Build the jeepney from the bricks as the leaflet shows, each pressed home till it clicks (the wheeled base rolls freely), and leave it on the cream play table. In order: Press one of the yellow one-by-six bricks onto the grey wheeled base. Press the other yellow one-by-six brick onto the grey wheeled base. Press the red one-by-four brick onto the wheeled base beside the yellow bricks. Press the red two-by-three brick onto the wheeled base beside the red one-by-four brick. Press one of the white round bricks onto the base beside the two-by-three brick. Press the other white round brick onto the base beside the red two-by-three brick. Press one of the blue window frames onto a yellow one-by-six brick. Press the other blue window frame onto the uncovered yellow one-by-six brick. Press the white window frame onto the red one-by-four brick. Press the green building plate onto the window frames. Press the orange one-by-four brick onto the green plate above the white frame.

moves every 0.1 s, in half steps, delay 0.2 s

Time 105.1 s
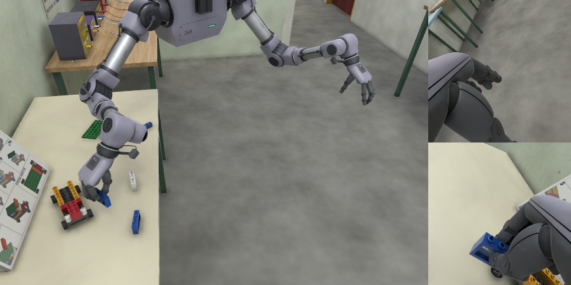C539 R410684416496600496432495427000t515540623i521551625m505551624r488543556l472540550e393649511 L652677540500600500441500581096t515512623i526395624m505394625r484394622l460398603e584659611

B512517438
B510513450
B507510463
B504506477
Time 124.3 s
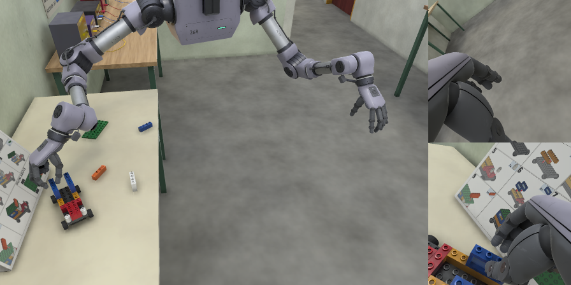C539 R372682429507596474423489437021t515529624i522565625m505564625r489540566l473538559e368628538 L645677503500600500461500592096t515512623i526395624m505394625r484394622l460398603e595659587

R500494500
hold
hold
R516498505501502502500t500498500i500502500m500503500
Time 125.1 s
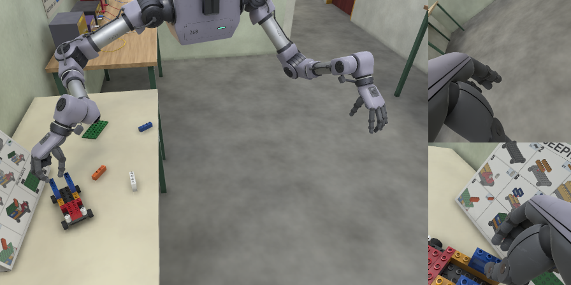C539 R379679432504597477420489441029t515525624i523569625m505569625r489540566l473538559e371632537 L645677503500600500461500592096t515512623i526395624m505394625r484394622l460398603e595659587

R609502537514520505500
R609508537514520505500
R609518537514522505500
R605534535514522505500
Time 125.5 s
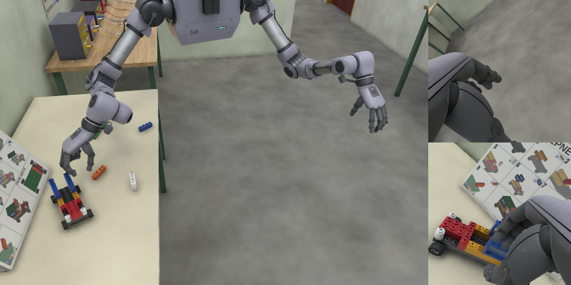C539 R401679440499599484413491452032t515524624i523571625m505570625r489540566l473538559e398660534 L645677503500600500461500592096t515512623i526395624m505394625r484394622l460398603e594659587

R600546535514520505500
R593550532511518504500
R580550529511516504500
R556540520507510502500
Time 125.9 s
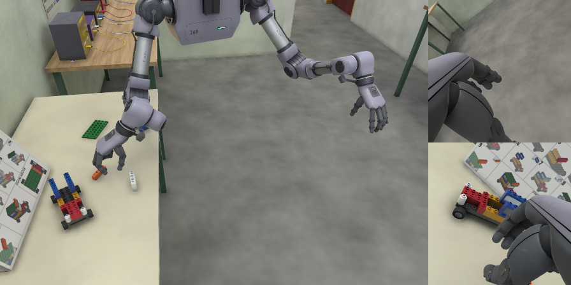C539 R422687447494600494407492465032t515524624i523571625m505570625r489540566l473538559e430672533 L645676503500600500461500592096t515512623i526395624m505394625r484394622l460398603e594659587

R529526511504504502500
R508514504
R501506502500502500500
hold
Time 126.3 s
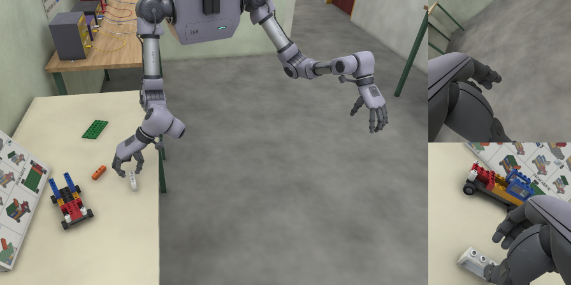C539 R430694450492600498405492469032t515524624i523571625m505570625r489540566l473538559e440673535 L645677503500600500461500592096t515512623i526395624m505394625r484394622l460398603e595659587

hold
R500512500
R500524500
R502538499
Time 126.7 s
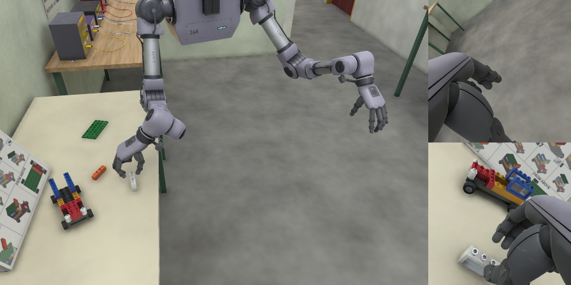C539 R430695450492600497405492470032t515524624i523571625m505570625r489540566l473538559e440673535 L645677503500600500461500592096t515512623i526395624m505394625r484394622l460398603e595659587

R502544499t500502500m500499500
R502536499t500506500i500497500m500496500
R500522500
R500512500t500505500i500497500m500496500
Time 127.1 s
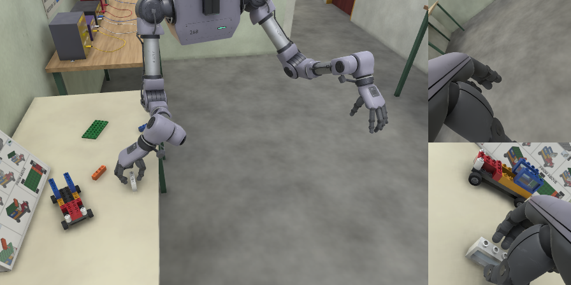C539 R431703450492600498405492470029t515526624i523570625m505569625r489540566l473538559e441674537 L645677503500600500461500592096t515512623i526395624m505394625r484394622l460398603e595659587

Rt500504500i500497500m500496500
Rt500504500i500497500m500496500
Rt500504500i500497500m500496500
Rt500504500i500497500m500496500
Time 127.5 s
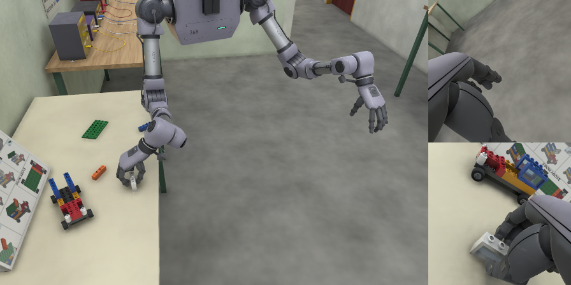C539 R431704450492600497405492470018t515532624i522566625m505564625r489540566l473538559e441674538 L645677503500600500461500592096t515512623i526395624m505394625r484394622l460398603e595659587

Rt500504500i500497500m500496500
Rt500504500i500497500m500496500
Rt500504500i500497500m500496500
Rt500504500i500497500m500496500
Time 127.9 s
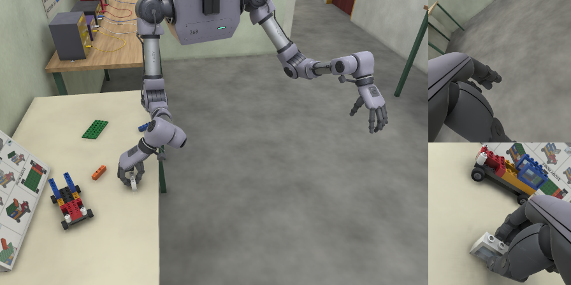C539 R431704450492600497405492470009t515537624i522562625m505559625r489540566l473538559e441674538 L645677503500600500461500592096t515512623i526395624m505394625r484394622l460398603e595659587

Rt500504500i500497500m500495500
Rt500504500i500496500m500495500
R500496500m500495500
R500486500t500501500m500501500
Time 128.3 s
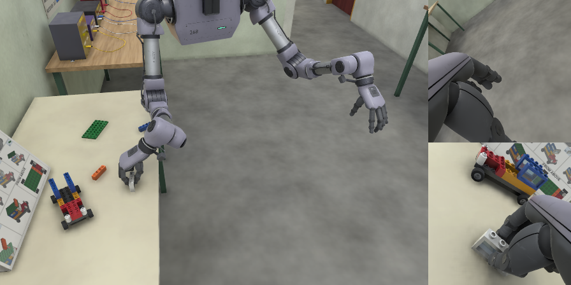C539 R431704450492600497405492470001t515541625i521559625m505554625r489540566l473538559e441674538 L645677503500600500461500592096t515512623i526395624m505394625r484394622l460398603e595659587

R496474498500496500500t501511496i500497499m500496498r500500499
R492462493500488500500t502523490i499492496m500491494r500500497l500500498
R484456489500480500500t504531484i499486494m500485491
R477460483502472499500t504529485m500485491r500500497l500500497
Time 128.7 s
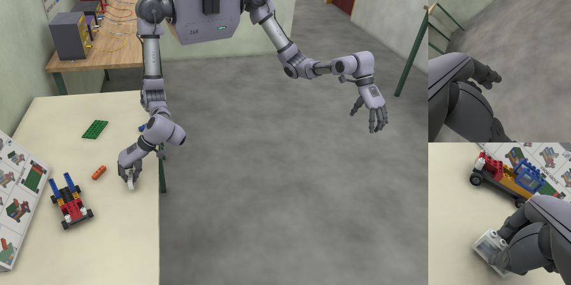C539 R430699450493600497406492466000t515543624i521558625m505553625r489540565l473538559e439674537 L645676503500600500461500592096t515512623i526395624m505394625r484394622l460398603e595659587

R471466479502466499500t504527486r500500497
R470466478500464500500l500500498
R471466479498464501500r500500497l500500498
R473468478500462500500
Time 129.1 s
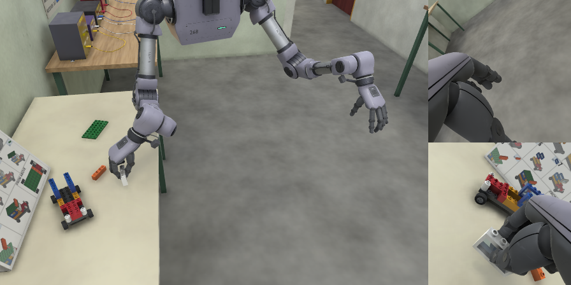C539 R424691446494600496417493445000t515544624i521557624m505553625r489540561l473538556e429672536 L645677503500600500461500592096t515512623i526395624m505394625r484394622l460398603e595659587

R473468478500462500500r500501497l500501498
R470468478499464498500
R471468479499464498500r500501498l500501498
R471468479500464500500
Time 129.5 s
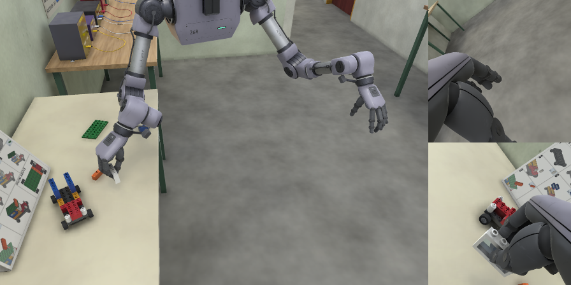C539 R418684441495600495435493424000t515544624i521557624m505553625r488541558l473539553e413668535 L645676503500600500461500592096t515512623i526395624m505394625r484394622l460398603e595659587

R470470478500464500500
R472474476499462498500r500501499l500501499
R470480478499462498500
R471490479500462500500
